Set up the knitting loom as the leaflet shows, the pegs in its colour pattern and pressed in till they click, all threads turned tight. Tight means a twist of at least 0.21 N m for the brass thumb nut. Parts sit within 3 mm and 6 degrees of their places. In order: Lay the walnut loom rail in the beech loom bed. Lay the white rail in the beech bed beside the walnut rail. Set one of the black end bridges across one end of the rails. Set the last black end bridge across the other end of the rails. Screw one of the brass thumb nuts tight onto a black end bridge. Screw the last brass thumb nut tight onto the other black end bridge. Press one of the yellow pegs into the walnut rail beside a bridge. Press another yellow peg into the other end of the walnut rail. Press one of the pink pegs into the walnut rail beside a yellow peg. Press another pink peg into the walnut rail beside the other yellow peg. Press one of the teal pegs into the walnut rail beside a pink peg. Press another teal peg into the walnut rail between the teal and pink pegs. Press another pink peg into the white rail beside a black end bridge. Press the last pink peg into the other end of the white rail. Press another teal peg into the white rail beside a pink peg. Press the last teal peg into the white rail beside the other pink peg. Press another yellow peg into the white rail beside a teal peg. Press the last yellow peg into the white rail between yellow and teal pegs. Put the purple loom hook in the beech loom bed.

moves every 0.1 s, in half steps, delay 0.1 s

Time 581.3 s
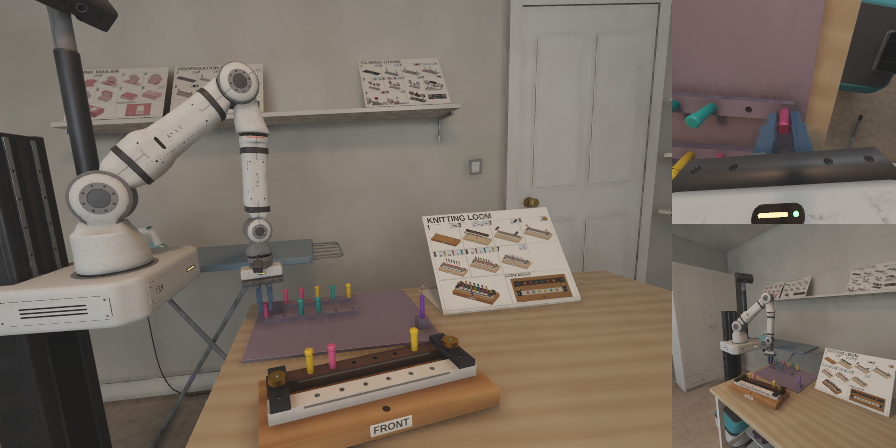C509 R443592455500600500403500476016e440440454

hold
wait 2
R500480500
R503462497
R516460483
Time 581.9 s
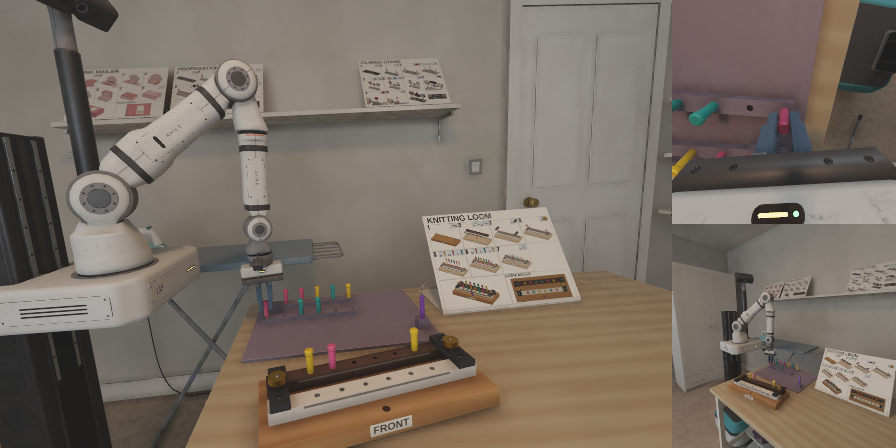C509 R444589455500600500403500476015e439438454

R535470466
R564478445
R585482427
R596482416
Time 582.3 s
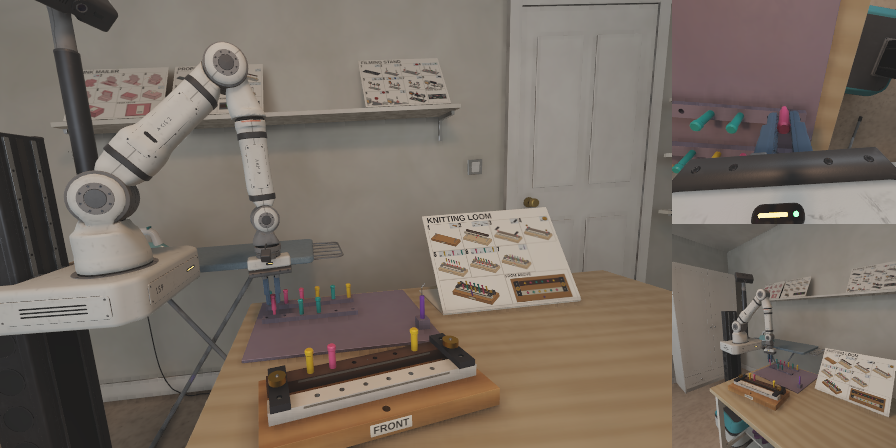C509 R453583447500600500403500476015e438432444

R602480413
R601480411
R601480411
R601480411
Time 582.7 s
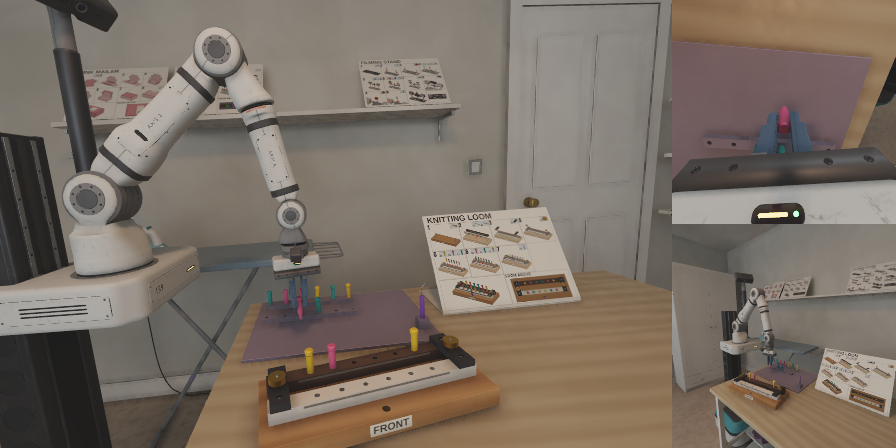C509 R474579429500600501403500476015e442432428

R603480410
R601482411
R602480413
R602480413
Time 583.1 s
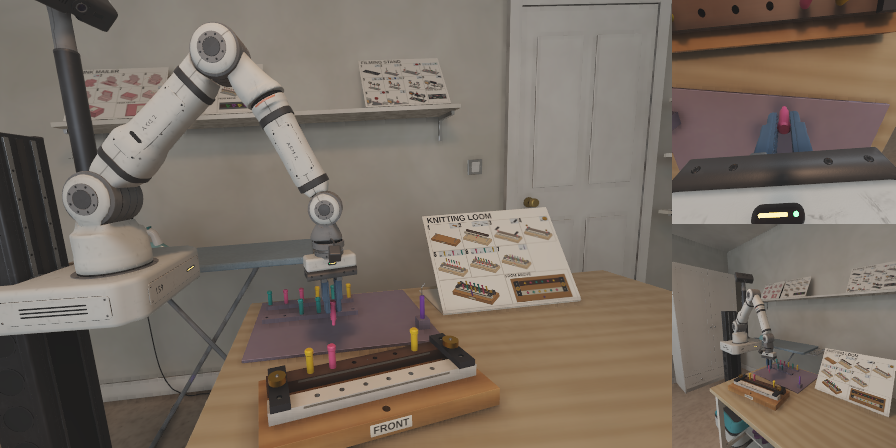C509 R495575410500600501403500476015e446436415

R600480413
R595486418
R585492427
R561508448
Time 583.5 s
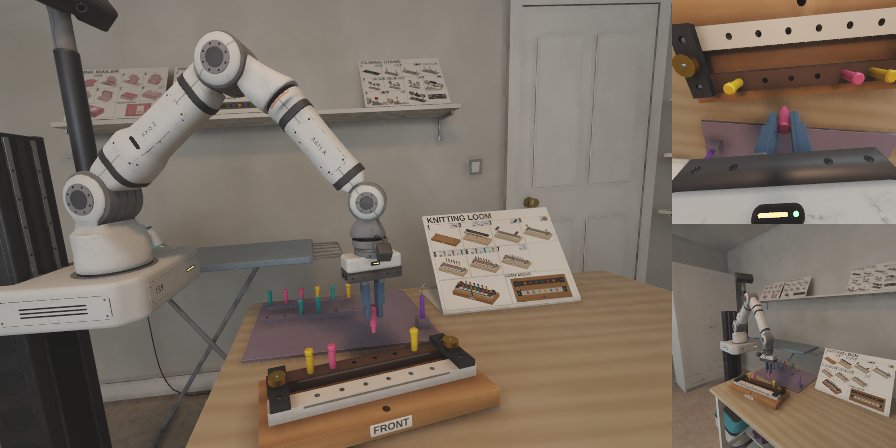C509 R516572393500600501403500476015e451444405

R535522468
R514520488
R503508497
hold
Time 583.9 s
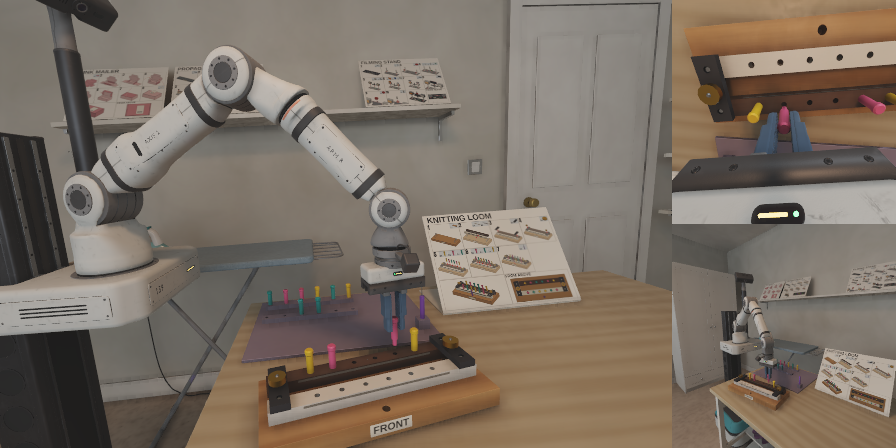C509 R523575387500600500403500476015e456452401

hold
hold
R500506502
R499514502
R500522502
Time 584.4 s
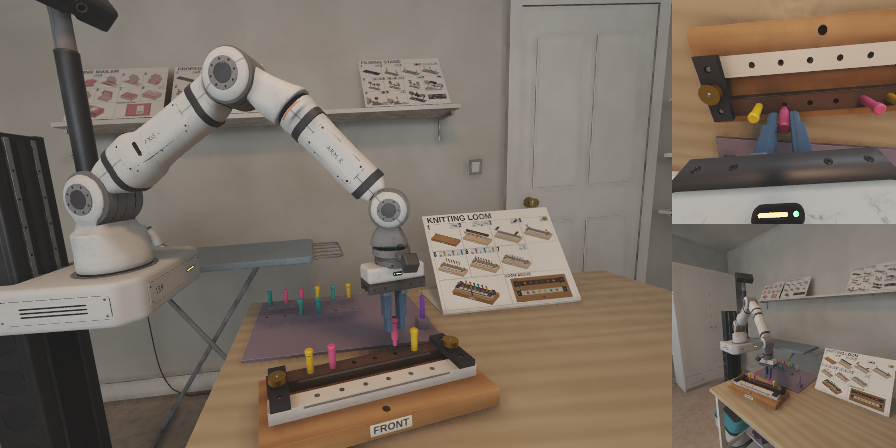C509 R522575387500600500403500476015e456453401

R500522502
R500520502
R500514500
R500508500
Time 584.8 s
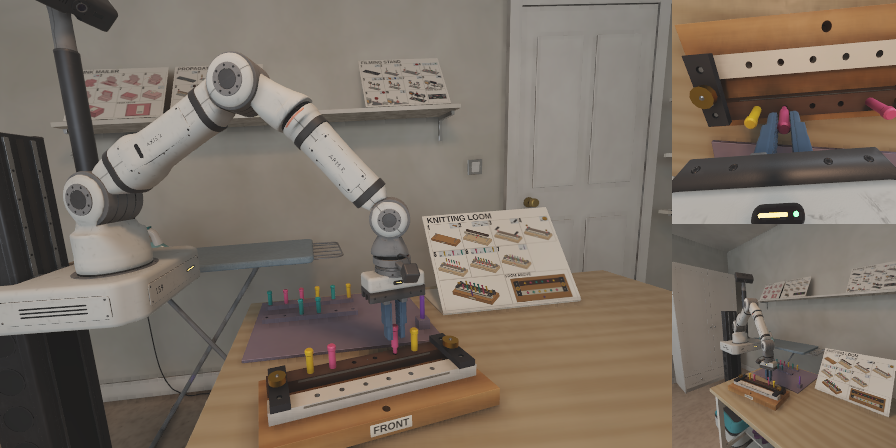C509 R523580387500600500403500476015e458455401

R500504500
hold
hold
R500510500
R500516500
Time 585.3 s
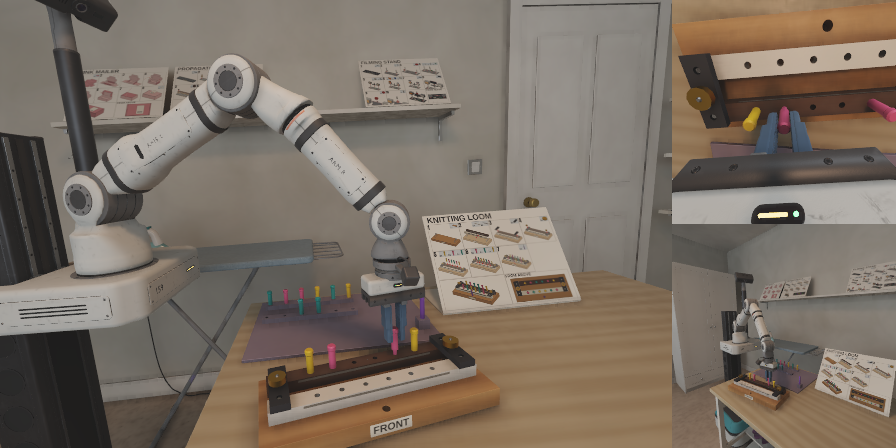C509 R522581387500600500403500476015e458456401

R500520500
R500520500
R500520500
R500522500
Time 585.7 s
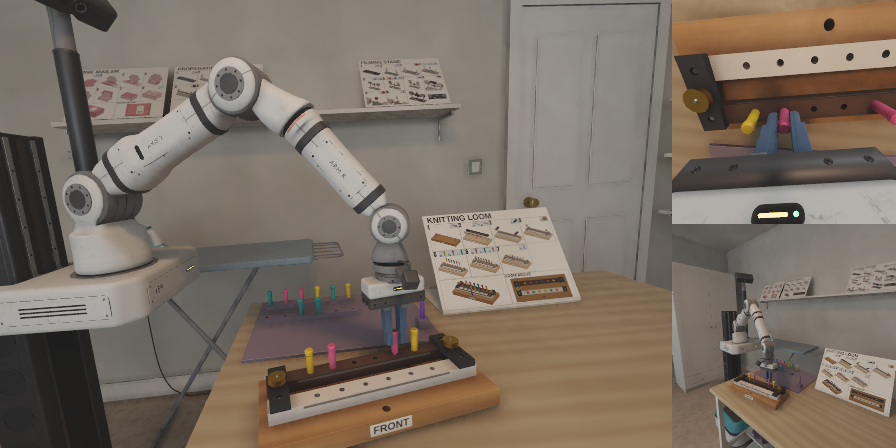C509 R522583387500600500403500476015e459457401

hold
R500514500
R500508500
R500504500
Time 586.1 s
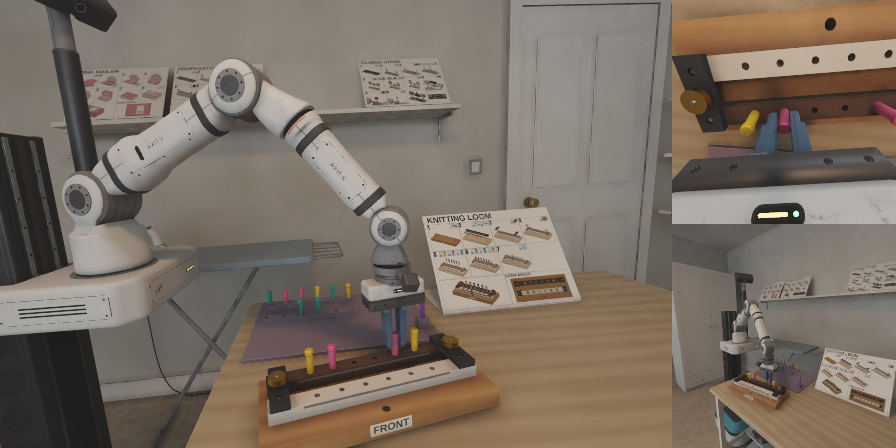C509 R522583387500600500403500476015e459458401

R500502500
hold
hold
R500502500500500500511
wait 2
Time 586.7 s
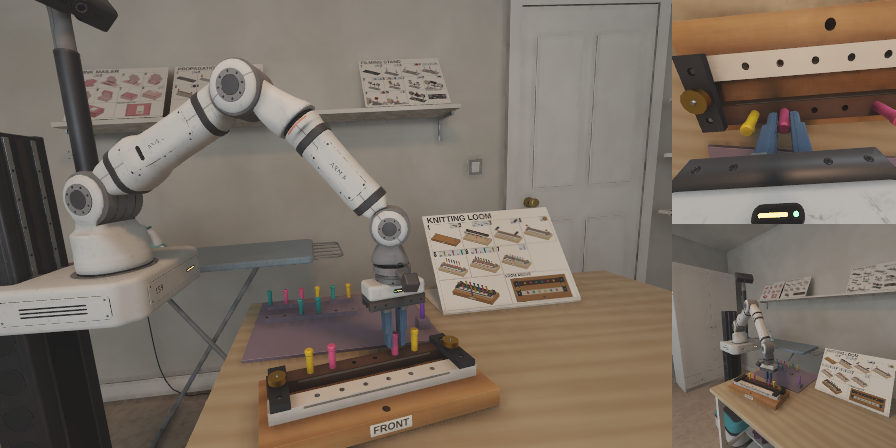C509 R522583387500600500403500476015e459458401

hold
hold
hold
R500488500
R500466500
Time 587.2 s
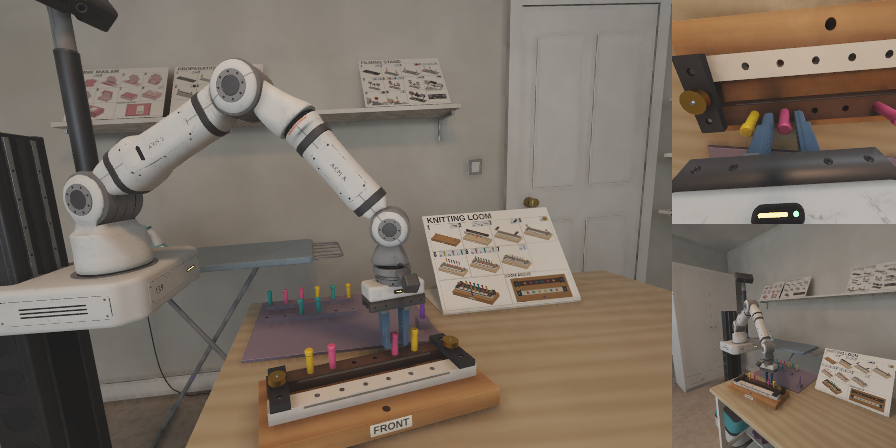C509 R522584387500600500403500476026e459458401

R495452505
R489454513
R480470536
R464488563
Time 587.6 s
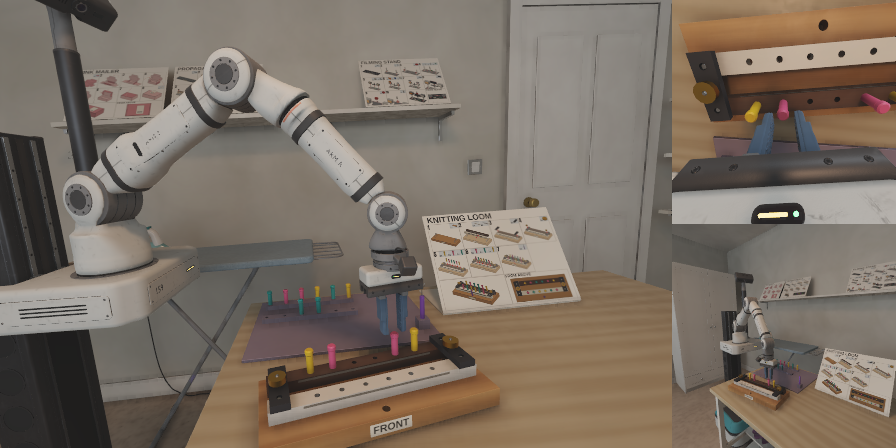C509 R522576388500600500403500476026e456452402

R448500589
R440504604
R435506611
R433508612
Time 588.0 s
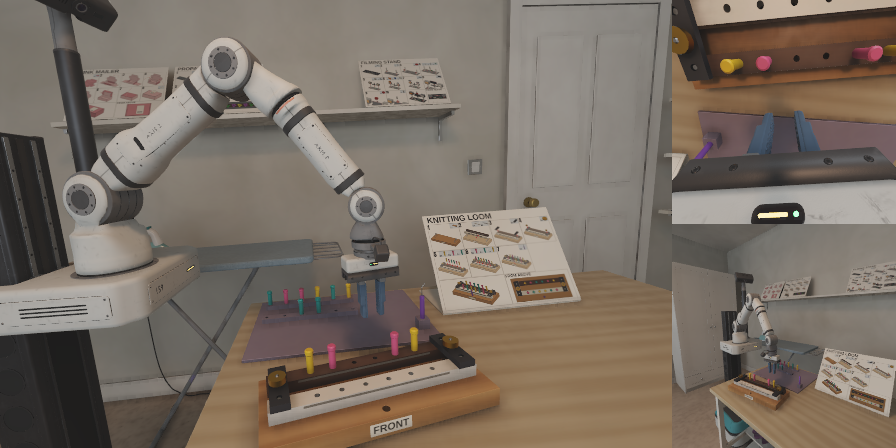C509 R512575405500600500403500476026e452444411

R433508612
R434506614
R434506614
R436506613
